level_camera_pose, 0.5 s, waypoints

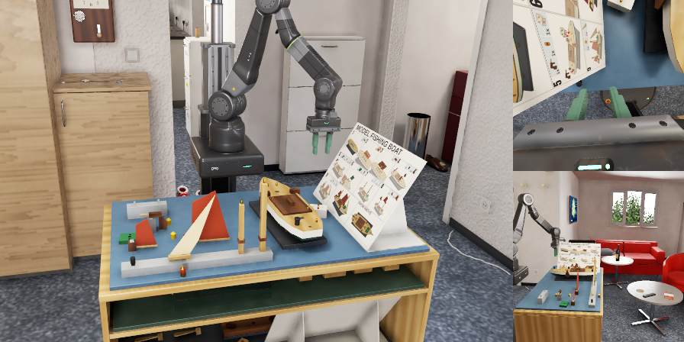R 242 535 1643, -1 100 -1, -96 -1 -27, 36. Base. Camera 713, 1 35 94, 100 -3 0
R561634661499600499404499473036 B500500500

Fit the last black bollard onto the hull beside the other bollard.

R573648674500600500404499474036
